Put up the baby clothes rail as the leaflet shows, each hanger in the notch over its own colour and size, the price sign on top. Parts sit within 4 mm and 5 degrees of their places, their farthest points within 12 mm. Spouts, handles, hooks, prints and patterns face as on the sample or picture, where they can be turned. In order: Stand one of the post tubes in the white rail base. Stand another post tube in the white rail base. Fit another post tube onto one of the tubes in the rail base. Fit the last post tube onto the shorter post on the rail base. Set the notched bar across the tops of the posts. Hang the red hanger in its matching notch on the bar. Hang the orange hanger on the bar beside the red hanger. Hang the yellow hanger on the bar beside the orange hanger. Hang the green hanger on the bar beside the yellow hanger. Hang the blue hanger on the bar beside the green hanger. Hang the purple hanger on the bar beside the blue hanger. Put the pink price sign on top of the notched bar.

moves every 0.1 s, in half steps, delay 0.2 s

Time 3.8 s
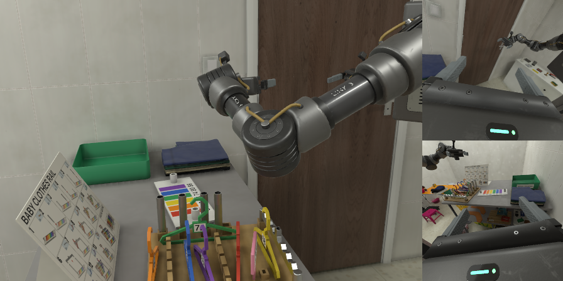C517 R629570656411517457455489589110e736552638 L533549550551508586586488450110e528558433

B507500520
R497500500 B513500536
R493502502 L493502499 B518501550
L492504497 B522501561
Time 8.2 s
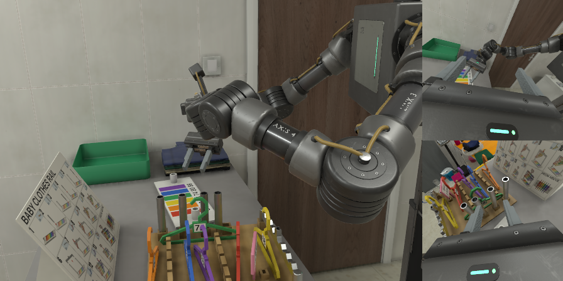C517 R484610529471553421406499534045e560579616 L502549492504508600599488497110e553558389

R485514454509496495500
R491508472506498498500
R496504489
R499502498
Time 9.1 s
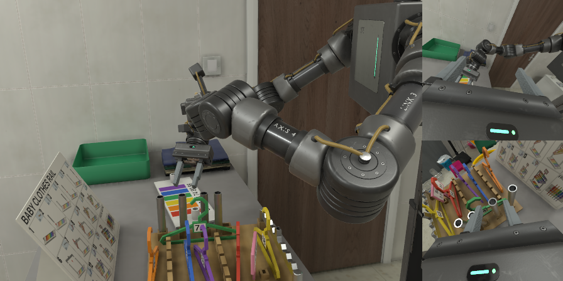C517 R479615515476562425405500530045e548572599 L502549492504508600599488497110e553558389

R494542477
R492544471
R491540467
R491528473
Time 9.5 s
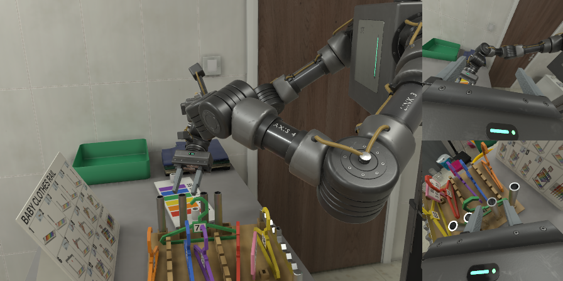C517 R478621512477561425405500530045e548573595 L502549492504508600599488497110e553558389

R496518480
hold
R499500498
hold
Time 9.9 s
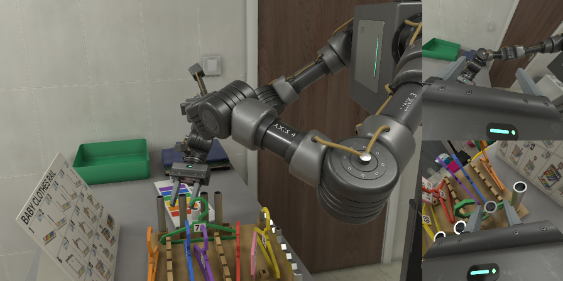C517 R477627506477561425405500530045e546573588 L502549492504508600599488497110e553558389

R500500500500500500460
R500500500500500500460
R500500500500500500460
R500500500500500500469
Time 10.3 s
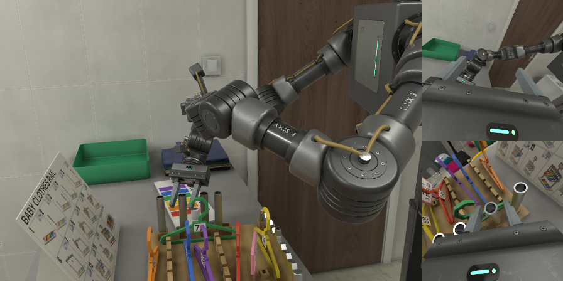C517 R477627507476561425405500530045e546573588 L502549492504508600599488497110e553558389

hold
hold
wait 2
R501490502
R501480502
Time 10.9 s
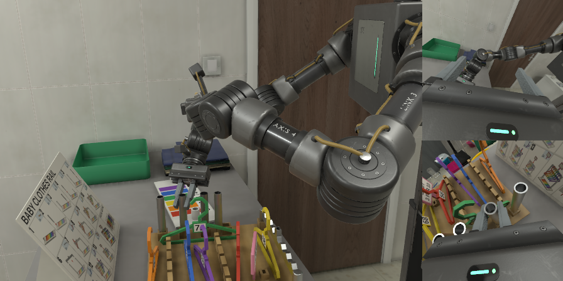C517 R477627506476561425405500530021e546573587 L502549492504508600599488497110e553558389

R500464500
R500452500
R504448507500494500500
R511456520500490500500e494486519
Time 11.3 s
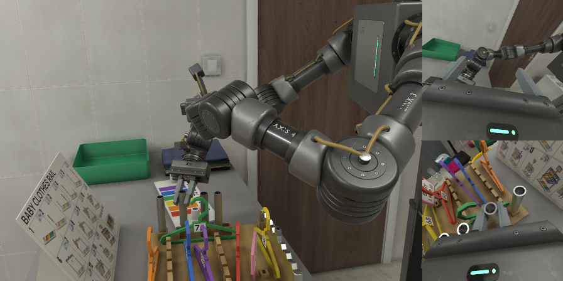C517 R477624507476562425405500530021e546572589 L502549492504508600599488497110e553558389

R516466543500488500500
R522474566497490499500
R522484585
R522494592500500500500
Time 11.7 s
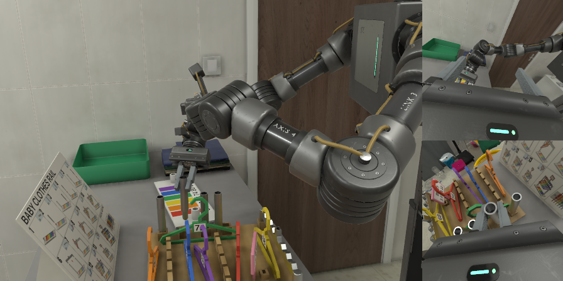C517 R479614512481562424403500524021e546569598 L502549492504508600599488497110e553558389

R519506578502506499500
R515514558500510500500
R508518535500510500500
R503518516500506500500
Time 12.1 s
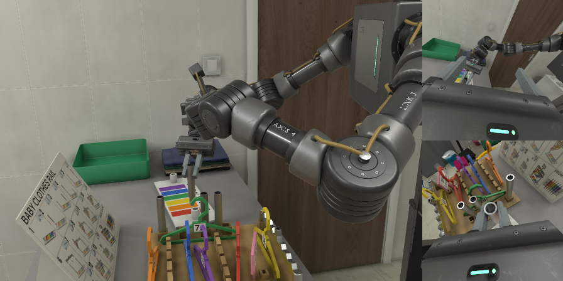C517 R483613528481562424403500525021e550571609 L502549493504508600599488497110e553558389

R501510504500504500500
hold
R500500500
hold
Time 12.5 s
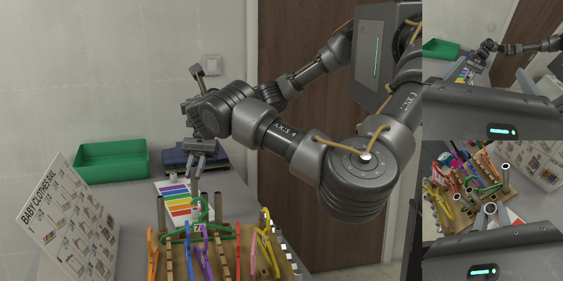C517 R484616533477562425404500530021e554574613 L502549492504508600599488497110e553558389

R500500500
R498506501
R497512499
R500516500
R502518499
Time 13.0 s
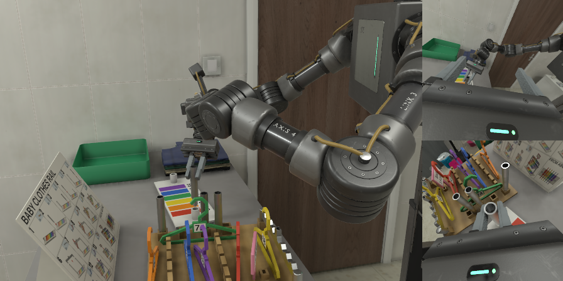C517 R484617533476562425405500530021e555574613 L502549492504508600599488497110e553558389

R502522499
R500526500
R501532502
R501544502e506516485
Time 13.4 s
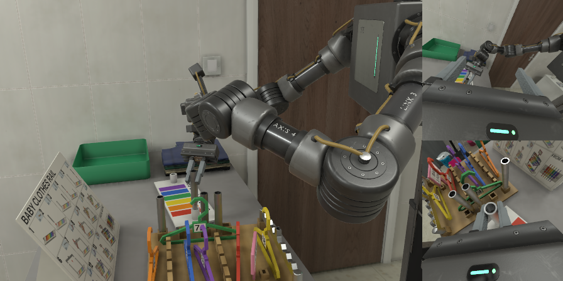C517 R484621533477561425405500530021e555575612 L502549492504508600599488497110e553558389

R498548501e505516484
R498542501
hold
R500522500
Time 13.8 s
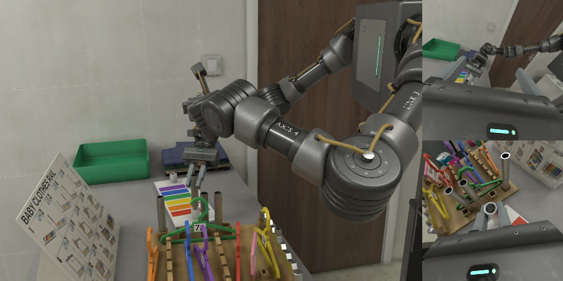C517 R484625533476561424405500530021e555576610 L503549492504508600599488497110e553558389

hold
hold
R500522500
R498526501
